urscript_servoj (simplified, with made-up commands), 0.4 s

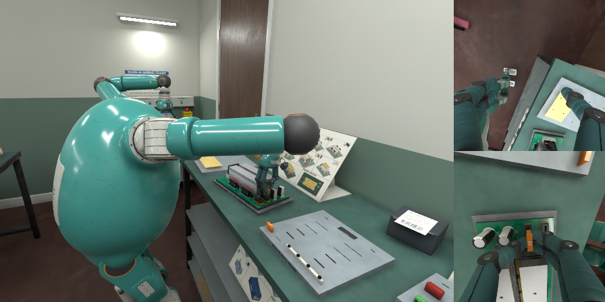R joints 93 72 -80 111 -82 81 59, 429 -231 80, -6 0 -100, -100 1 6, 1, tips 0 -9 145, 12 9 147, -12 9 146. L joints 109 123 -81 132 -66 94 42, 267 403 220, -1 0 -100, 99 15 -1, 105, tips 0 62 145, 12 -61 147, -12 -61 147. Torso joints 464. Base. Camera -145 -787 482, 54 78 -31, 83 -56 2
right: servoj([1.6178, 1.2597, -1.3898, 1.9456, -1.4399, 1.4211, 1.0317])
right: rq_move(252)
right: set_thumb([0.000, -0.009, 0.145])
right: set_index([0.012, 0.009, 0.147])
right: set_middle([-0.012, 0.009, 0.146])
left: servoj([1.9056, 2.1462, -1.4074, 2.3108, -1.1503, 1.6478, 0.7377])
left: rq_move(42)
left: set_thumb([0.000, 0.062, 0.145])
left: set_index([0.012, -0.061, 0.147])
left: set_middle([-0.012, -0.061, 0.147])
set_torso([0.464])
set_base([0.000, 0.000, 0.0000])

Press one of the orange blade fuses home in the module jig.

right: servoj([1.6142, 1.2527, -1.3918, 1.9449, -1.4467, 1.4158, 1.0283])
right: rq_move(255)
right: set_thumb([0.000, 0.018, 0.129])
right: set_index([0.012, -0.014, 0.134])
right: set_middle([-0.012, -0.013, 0.134])
left: rq_move(41)
left: set_thumb([0.000, 0.061, 0.145])
set_base([0.000, 0.000, -0.0001])
